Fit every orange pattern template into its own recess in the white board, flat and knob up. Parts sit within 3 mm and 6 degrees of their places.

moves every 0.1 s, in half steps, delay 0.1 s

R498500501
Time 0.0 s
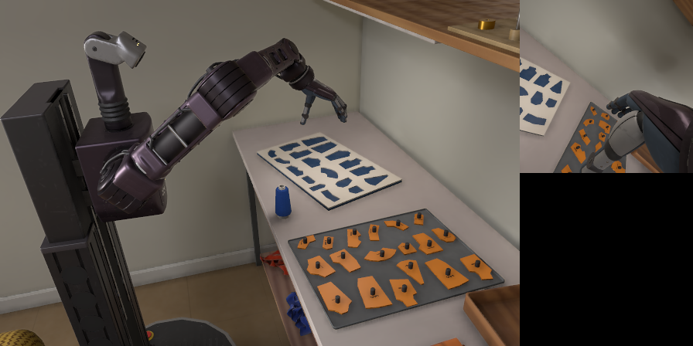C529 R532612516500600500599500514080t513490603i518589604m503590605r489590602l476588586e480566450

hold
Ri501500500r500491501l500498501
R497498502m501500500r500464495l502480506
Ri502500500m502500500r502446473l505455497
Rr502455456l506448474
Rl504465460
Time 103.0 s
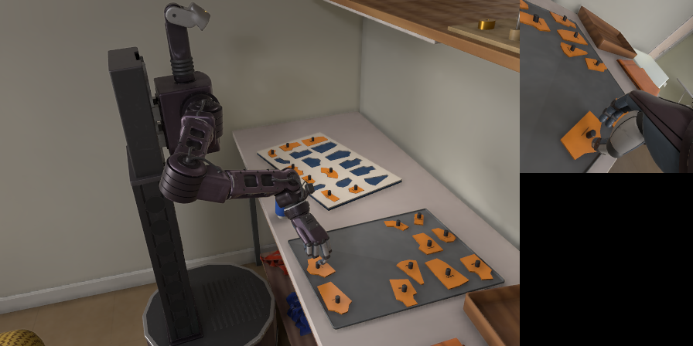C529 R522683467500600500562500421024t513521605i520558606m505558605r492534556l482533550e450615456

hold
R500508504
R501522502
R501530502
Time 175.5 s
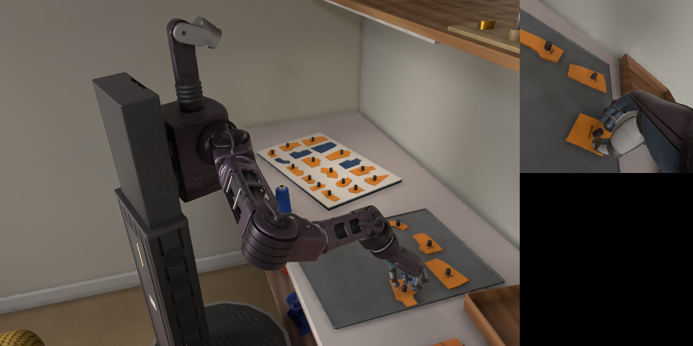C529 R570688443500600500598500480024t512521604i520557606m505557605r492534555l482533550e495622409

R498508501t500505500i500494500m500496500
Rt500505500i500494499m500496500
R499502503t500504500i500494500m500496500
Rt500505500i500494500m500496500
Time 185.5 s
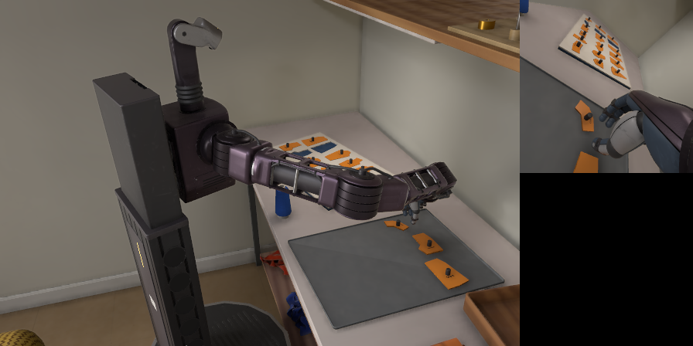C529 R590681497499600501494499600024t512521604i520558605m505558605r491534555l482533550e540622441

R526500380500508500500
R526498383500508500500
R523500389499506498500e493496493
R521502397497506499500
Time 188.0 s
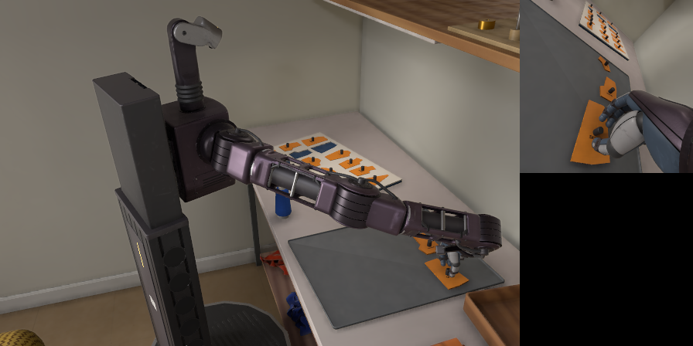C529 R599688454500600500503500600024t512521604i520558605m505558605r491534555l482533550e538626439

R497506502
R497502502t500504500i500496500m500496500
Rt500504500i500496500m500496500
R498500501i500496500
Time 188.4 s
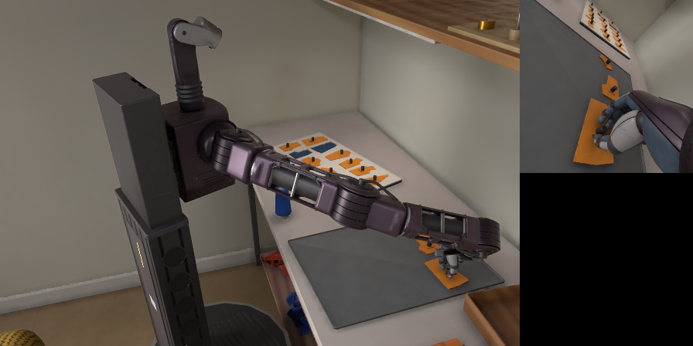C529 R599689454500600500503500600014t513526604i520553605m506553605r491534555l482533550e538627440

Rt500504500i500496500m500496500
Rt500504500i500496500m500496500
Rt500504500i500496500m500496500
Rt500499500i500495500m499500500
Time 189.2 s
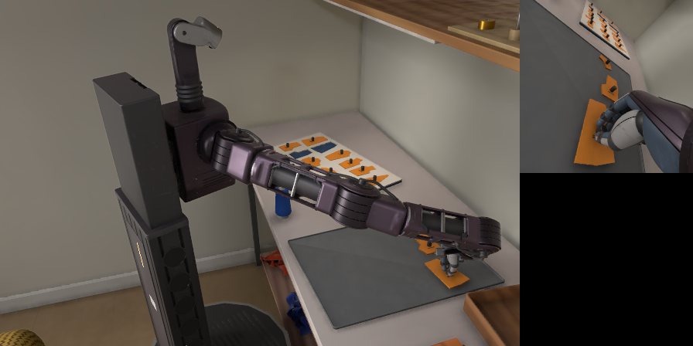C529 R599688454500600500503500600004t513531604i520548605m505548605r491534554l482533549e538627440

R497450502i499497499l501500498
R498454501r500500498
R498466501r500500498l501501498
R498482501r500500498l500500498
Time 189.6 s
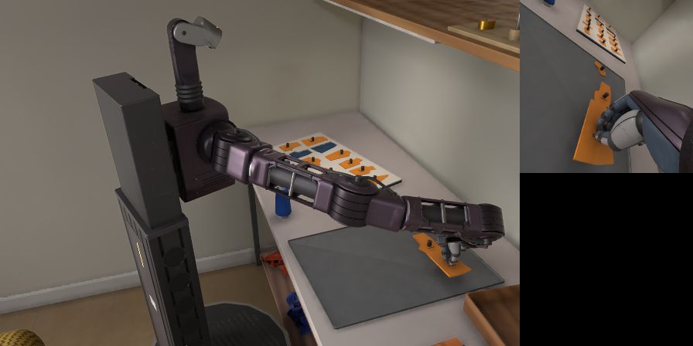C529 R599680454501600500503500600004t513531604i520549605m505548605r491534552l482533547e537623437

hold
hold
R497498502t500505499r500501499l500501499 B500501501
B503506510
B509515527
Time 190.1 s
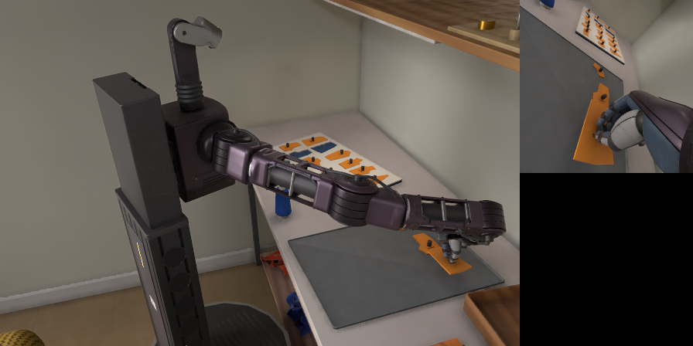C529 R599679454500600500503500600004t513531604i520549605m505548605r492534550l482533545e536623437

R500498507498500501500 B514524545
R500498512 B517531556
B518534560
B517531557
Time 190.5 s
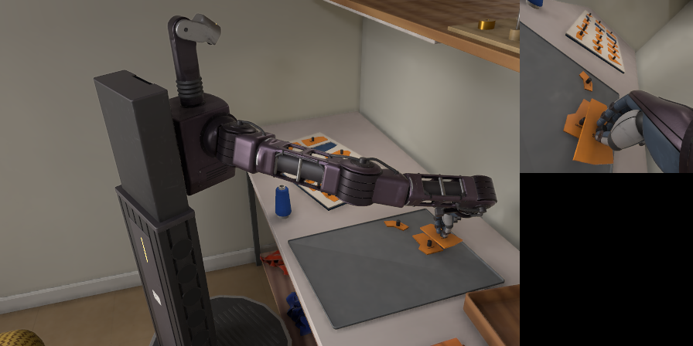C529 R604679484500600500491500600004t513531604i520548605m505548605r492535550l482534545e543622459

B514525546
B509516529
hold
hold
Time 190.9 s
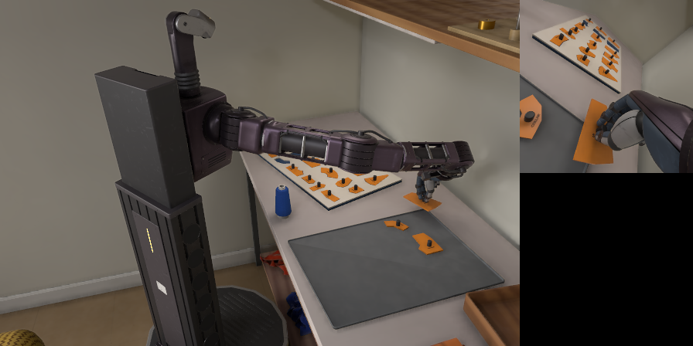C529 R604679520500600499478501598004t513531604i520548605m505548605r492535550l482534545e548623487

hold
hold
R497496507
hold
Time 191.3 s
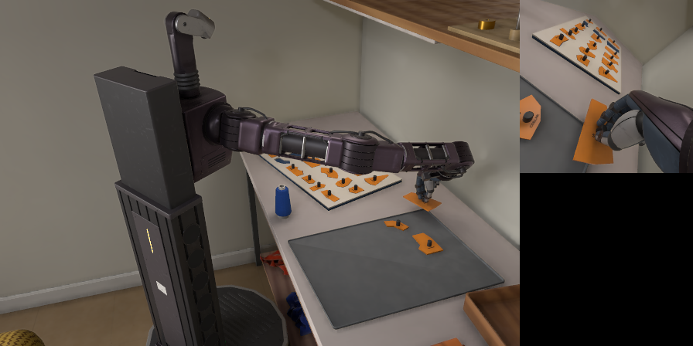C529 R604679519500600500478500598004t513531604i520548605m505548605r492535550l482534545e548623486

hold
hold
hold
R492498521500508500500
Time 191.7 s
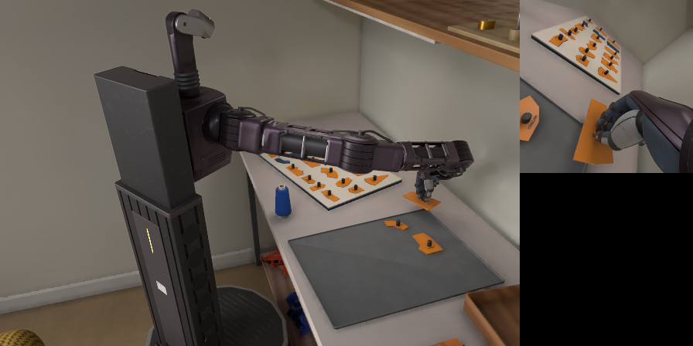C529 R604679519500600500478500598004t513531604i520548605m505548605r492535550l482534545e548623487

R485498545500516500500
R475498570500524500500
R469498590500530500500
R463498603500536500500t500506498r500501499
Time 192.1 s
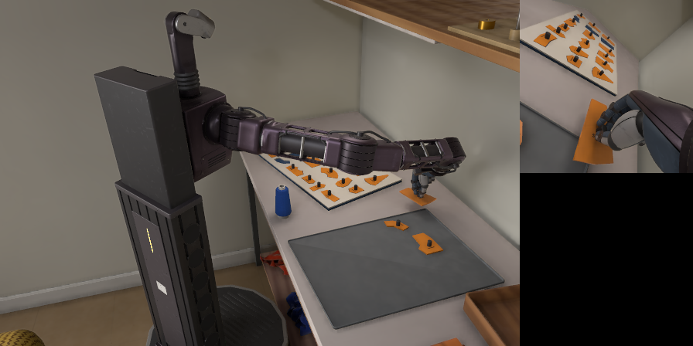C529 R602679527500600499487501599004t513531604i520548605m505548605r492535550l482534545e547622483

R459498613502540499500t500507498i499496499m500497499l500500499
R458498611502540499500t500508497
R457498609502540499500r500501498l500501499
R458498599502538499500i499495498m500496498l500501499
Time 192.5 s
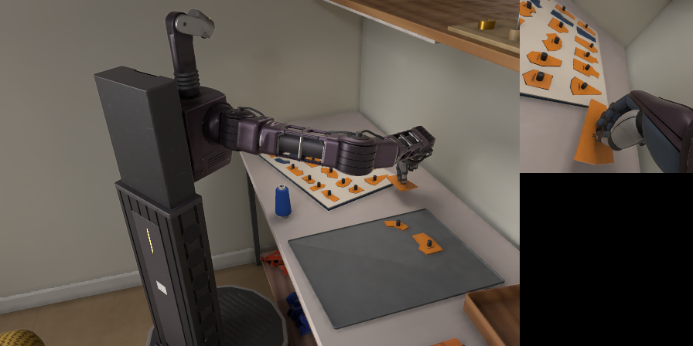C529 R595679547500600499512501599004t512532604i520549605m505548605r492536549l482534544e546621482

R460498591503534501500e515496531
R460498586503532501500e518496541
R460498586502532499500e518496543
R458498588500534500500
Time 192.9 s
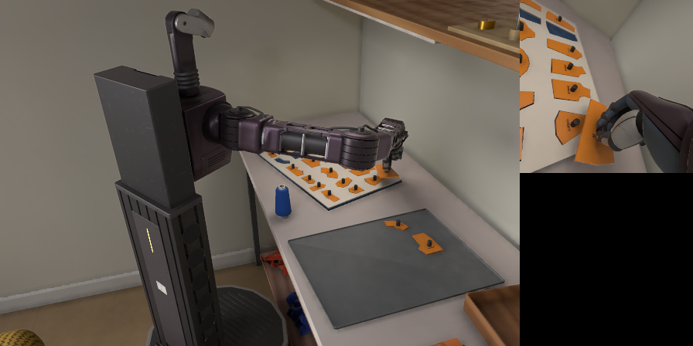C529 R587679566500600500535500594004t512531604i520548605m505548605r492536547l481535543e549620487

R455498590500536500500
R452498596500540500500
R448498601502542499500
R442498604502544499500
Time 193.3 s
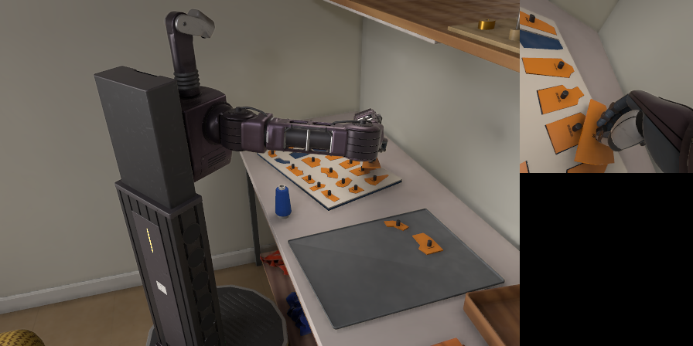C529 R579679584500600500556500583004t512531604i520548605m505548605r492536547l481535543e553621500

R439500602502544499500e506512612
R438498600500542500500e498506621
R436498599500542500500e489494630
R434498595500542500500e478480634
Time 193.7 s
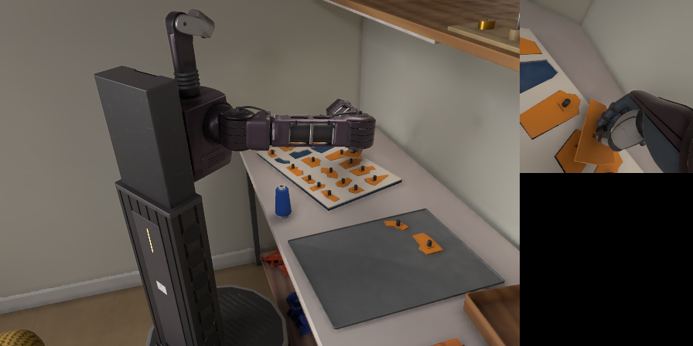C529 R567679604501600500578500563004t512531604i520548605m505548605r492536547l481535543e554623522

R433498593502544499500e466466634
R436500587502540499500e454460630
R442504576500536500500e446462621
R450508564500530500500
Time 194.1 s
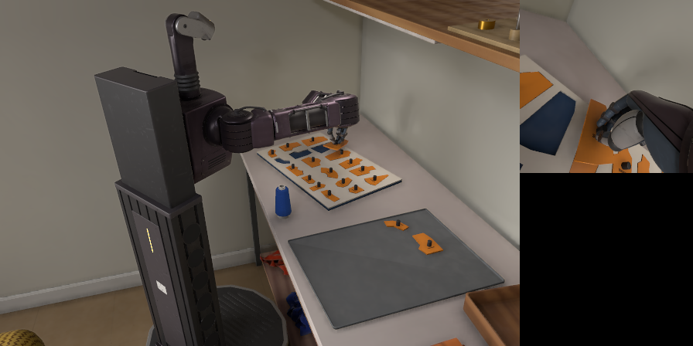C529 R555679622501600500592499539004t512531604i520548605m505548605r492536547l481535543e548618548

R461514550500526500500
R471520532500518500500
R481516519502510499500
R491510508
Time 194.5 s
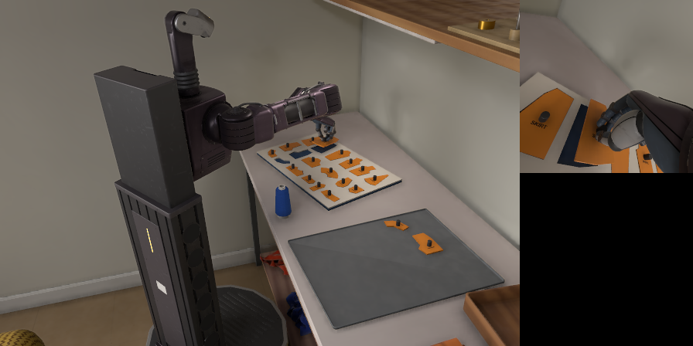C529 R547682633500600500598500521004t512531604i520548605m505548605r492536547l481535543e538618564

hold
Re490468514
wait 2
Re490466514
Re490466514
R499498498
Rt502507498
hold
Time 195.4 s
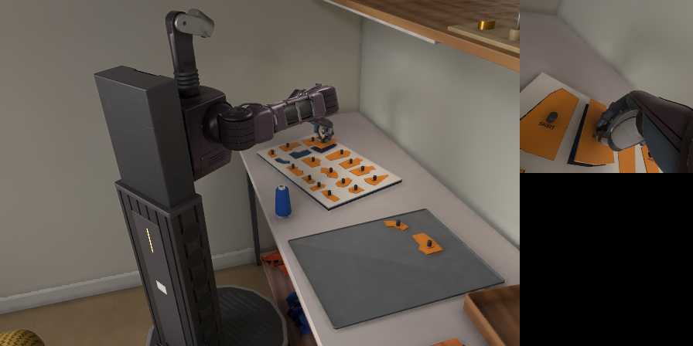C529 R546683634501600500598499520004t512531604i520548605m505548605r492536547l481535543e537619565

hold
R497508499500500496500t501506498i500496499m500497499
R494516499499500491500t500505499i500497499m500498499r500500501e483468522
R494520499r500499501l501499501e481466526
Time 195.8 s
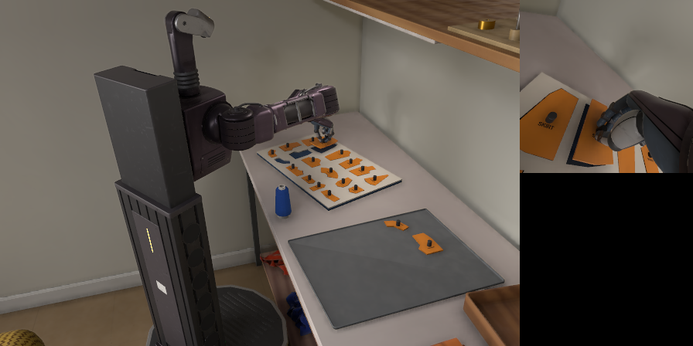C529 R546684634501600500598498520004t513531604i520548605m505547605r492536547l481535543e537619565

R497514502e486478518
R497514499t500506498e495500508
R499510498
hold
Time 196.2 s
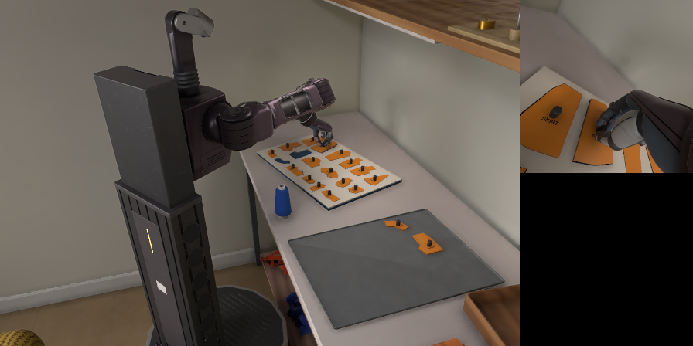C529 R546688634505600500598496520004t513531605i520548605m505547605r492535548l482534544e534615569

Rm500497499
hold
hold
R498500501t500503499i499498499m500499499
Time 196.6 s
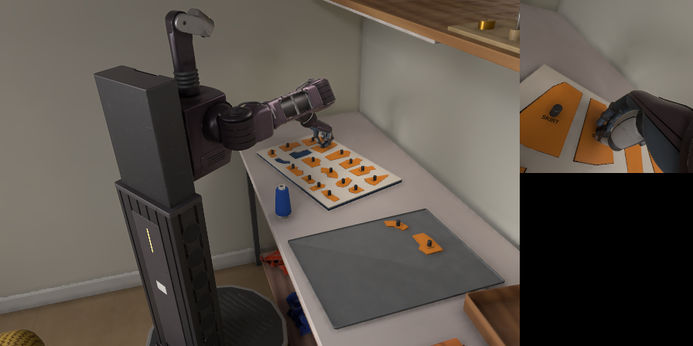C529 R546688634505600500598496520004t512531604i520548605m505548605r492535548l482534544e534615569

Rt500501500i500500501m500500499
Rt500498500i500502500m500502500
R497498499t500496500i500504500m500504500
Rt500491500i500509499m500509500r500500502l500500501
Ri500509500m500509500l500498502
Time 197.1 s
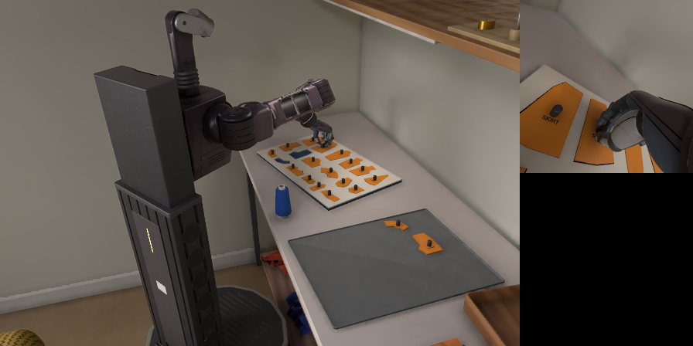C529 R546688634504600500598496520008t512529604i520550605m505550605r492535548l482534544e534616569

Ri500506500m500506500r500499505l500499504
Ri500502500
Rr500499504l500500503
hold
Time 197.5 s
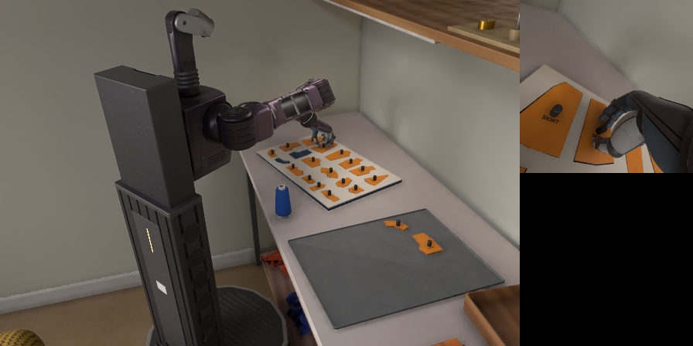C529 R546688634505600500598496520023t512522604i520558605m505558605r492534552l482533547e534616569

Rr500500502
Rl501500501
Rr500500501
R497496499
R497494499
R498488501
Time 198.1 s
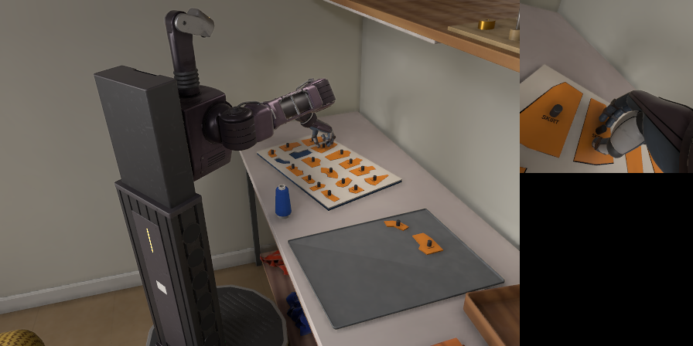C529 R546688634505600500598496520024t512521604i520558605m505558605r492534555l482533550e534615569

R501478497
R501462490
R506462475500496500500e517460478
R512474455500492500500e524452464
